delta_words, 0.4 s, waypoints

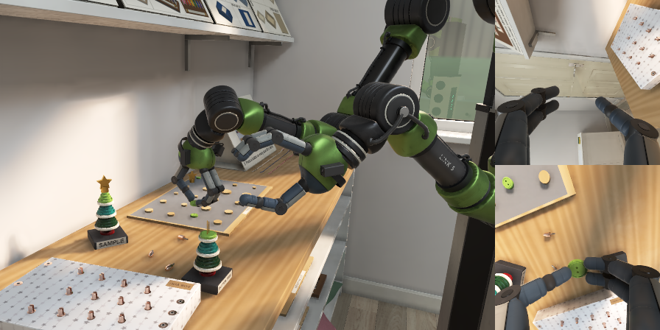R -105 339 889, 0 100 1, 83 0 -55, 16, tips 0 -16 128, 12 17 130, -12 17 130. L 6 173 569, -96 13 -26, 13 99 3, 53, tips 0 35 145, 12 -35 146, -12 -35 146. Base. Camera 1265, 1 26 96, 100 -4 0

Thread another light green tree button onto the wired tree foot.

R right 30 up 21 near 107 ccw 6 close 15t500504498i500497499m500497498 L right 0 open 1t500500500i500500500m500500500 B500500500
